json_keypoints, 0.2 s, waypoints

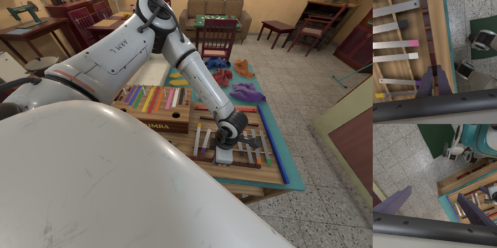R 303 -320 496, 0 0 -100, 0 100 0, 128. L 366 97 64, 2 0 -100, -83 -56 -2, 13. Base. Head 42 52. Camera 126 50 582, 46 42 -78, 67 -74 0
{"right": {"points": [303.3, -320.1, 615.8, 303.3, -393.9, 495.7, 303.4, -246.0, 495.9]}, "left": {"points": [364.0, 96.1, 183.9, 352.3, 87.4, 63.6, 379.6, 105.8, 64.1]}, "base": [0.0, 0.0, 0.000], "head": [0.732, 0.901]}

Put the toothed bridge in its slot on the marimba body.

{"right": {"points": [303.3, -319.3, 616.2, 303.4, -393.3, 496.2, 303.4, -245.3, 496.2]}, "left": {"points": [366.2, 145.8, 202.8, 361.1, 142.3, 82.6, 377.6, 153.5, 83.2]}, "head": [0.730, 0.901]}
